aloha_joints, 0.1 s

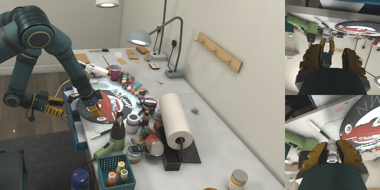R joints -12 55 2 103 -85 27 97, 599 -46 106, 38 -5 -93, 14 99 1, 19. L joints -35 71 -9 140 25 -91 1, 445 -3 119, 93 -13 -35, 14 99 0, 52. Torso joints 110. Camera 382 -951 844, 36 75 -55, 93 -35 13
[-0.602, 1.242, -0.158, 2.435, 0.437, -1.596, 0.009, 0.59, -0.205, 0.968, 0.028, 1.804, -1.487, 0.476, 1.689, 0.22, 0.110]

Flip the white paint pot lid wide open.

[-0.648, 1.262, -0.070, 2.296, 0.614, -1.526, -0.065, 0.57, -0.215, 0.891, 0.054, 1.856, -1.424, 0.510, 1.642, 0.14, 0.110]
